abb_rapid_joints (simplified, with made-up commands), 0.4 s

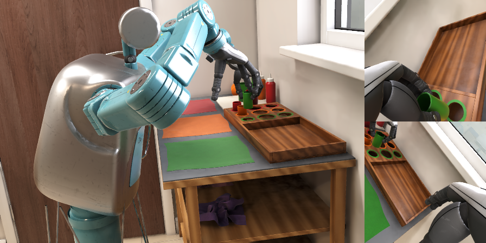R joints 137 58 -70 125 100 -86 42, 480 -180 218, 0 0 -100, 87 50 0, 96, tips 15 -12 123, 21 106 124, 4 106 125. L joints -18 127 54 122 93 -51 42, 555 188 120, 0 0 -100, -90 44 0, 26, tips 15 -25 124, 22 -66 125, 4 -66 125. Torso joints 71. Base. Camera 405 -1194 442, -6 96 -28, 100 4 -9
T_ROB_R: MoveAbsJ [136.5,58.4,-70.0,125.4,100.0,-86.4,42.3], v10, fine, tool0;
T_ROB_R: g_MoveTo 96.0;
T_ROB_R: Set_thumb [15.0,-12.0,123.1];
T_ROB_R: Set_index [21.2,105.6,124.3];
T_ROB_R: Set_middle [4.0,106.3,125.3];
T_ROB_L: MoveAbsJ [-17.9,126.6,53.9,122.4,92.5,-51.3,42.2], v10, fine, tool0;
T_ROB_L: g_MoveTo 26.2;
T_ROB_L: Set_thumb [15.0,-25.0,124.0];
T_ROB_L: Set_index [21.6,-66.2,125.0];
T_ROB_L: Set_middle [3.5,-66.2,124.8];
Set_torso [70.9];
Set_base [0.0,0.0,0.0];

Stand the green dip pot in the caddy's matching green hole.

T_ROB_L: MoveAbsJ [-18.6,126.9,53.1,123.6,90.2,-50.1,44.4], v30, fine, tool0;
T_ROB_L: g_MoveTo 11.8;
T_ROB_L: Set_thumb [16.1,-39.5,120.3];
T_ROB_L: Set_index [21.0,-56.8,122.2];
T_ROB_L: Set_middle [3.9,-61.4,123.1];
Set_base [0.1,0.1,0.0];
